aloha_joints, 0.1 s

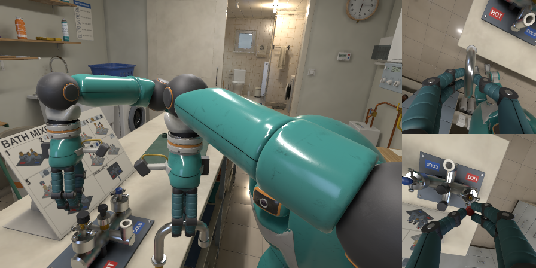R joints 131 39 -86 54 113 -95 -30, 615 -57 179, -1 6 -100, 27 96 6, 7, tips 0 -13 145, 12 11 147, -12 11 146. L joints 131 62 -74 111 -66 98 -24, 423 104 194, 3 4 -100, -25 -97 -4, 12, tips 0 15 145, 12 -14 147, -12 -14 146. Torso joints 400. Base. Camera 541 464 501, -36 -88 -33, -93 36 5
[2.282, 1.076, -1.287, 1.938, -1.152, 1.704, -0.419, 0.09, 0.000, 0.015, 0.145, 0.012, -0.014, 0.147, -0.012, -0.014, 0.146, 2.286, 0.674, -1.505, 0.944, 1.965, -1.653, -0.525, 0.05, 0.000, -0.013, 0.145, 0.012, 0.011, 0.147, -0.012, 0.011, 0.146, 0.400, 0.000, 0.000, 0.000]

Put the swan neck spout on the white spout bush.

[2.280, 1.080, -1.287, 1.938, -1.153, 1.704, -0.424, 0.00, 0.000, -0.007, 0.134, 0.012, 0.006, 0.138, -0.012, 0.003, 0.139, 2.285, 0.668, -1.505, 0.937, 1.964, -1.653, -0.526, 0.00, 0.000, -0.004, 0.141, 0.012, 0.005, 0.144, -0.012, 0.005, 0.144, 0.400, 0.000, -0.001, -0.001]
